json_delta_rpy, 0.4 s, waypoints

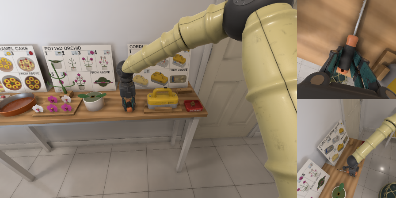R 686 216 21, 0 2 -100, 36 -93 -1, 32. Camera 136 13 516, 78 12 -61, 16 -99 0

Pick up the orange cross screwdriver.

{"arm": {"position": {"x": 0.5, "y": -1.0, "z": 24.3}, "rotation": {"roll": -1.1, "pitch": 0.9, "yaw": 2.0}, "grip": 0.20}}
